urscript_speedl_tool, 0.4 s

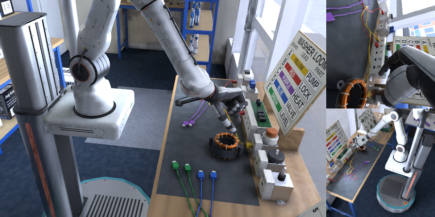R 302 594 868, 56 80 -23, 45 -6 89, 27, tips 22 33 177, 22 100 178, 9 63 100, -14 58 90, -31 56 81. Base. Camera 1555, 1 52 85, 100 -3 0

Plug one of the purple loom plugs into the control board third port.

speedl(in_tool([0.040, 0.032, -0.041, 0.31, -0.20, 0.37]), a=5)
rq_move(204)
set_thumb([0.000, 0.000, 0.000])
set_index([0.000, 0.000, 0.000])
set_middle([0.000, 0.001, 0.007])
set_ring([0.000, -0.003, 0.004])
set_little([-0.002, 0.000, 0.008])
set_base([0.000, 0.000, 0.000])
